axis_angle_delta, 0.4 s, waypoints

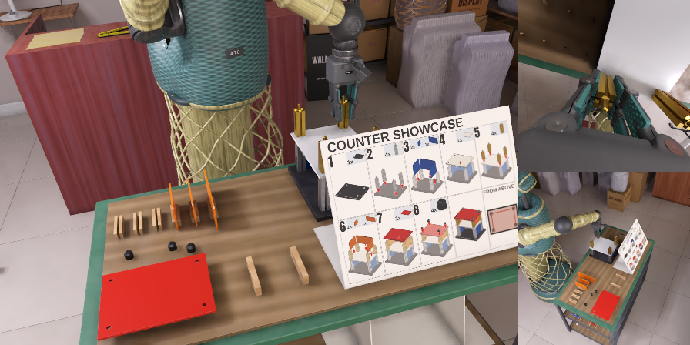R 582 155 963, 0 0 -100, -16 -99 0, 22. Camera 1474 -425 1491, -78 29 -56, 39 92 -8

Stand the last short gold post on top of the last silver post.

position: 0.0 0.0 -0.1; gripper: 4.0
